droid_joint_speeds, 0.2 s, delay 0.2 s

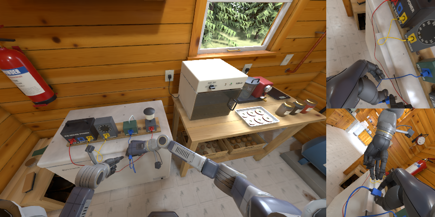R joints 8 37 -70 67 96 -40 -84, 421 189 99, 13 49 -86, -17 87 47, 5, tips 15 32 124, 16 59 125, 7 45 63, -10 43 56, -22 42 51. L joints -40 -27 39 121 9 -69 125, 394 247 106, 65 -49 -58, 2 -75 66, 27, tips 15 -26 124, 24 -67 126, 6 -68 126, -10 -40 66, -22 -39 59. Torso joints 720. Base. Head 0 42. Camera 116 1 738, 74 0 -67, 0 -100 0

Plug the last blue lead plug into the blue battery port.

[0.00, 0.00, -0.03, 0.02, -0.01, 0.03, 0.03, 1.00, 0.000, 0.000, 0.000, 0.000, 0.000, 0.000, 0.000, 0.000, 0.000, 0.000, 0.000, 0.000, 0.000, 0.000, 0.000, -0.09, 0.09, 0.62, -0.24, 0.98, -0.46, -0.66, 0.72, 0.000, 0.000, 0.000, 0.000, 0.000, 0.000, 0.000, 0.000, 0.000, 0.000, 0.000, 0.000, 0.000, 0.000, 0.000, 0.003, 0.000, 0.000, 0.00, 0.00, 0.00]
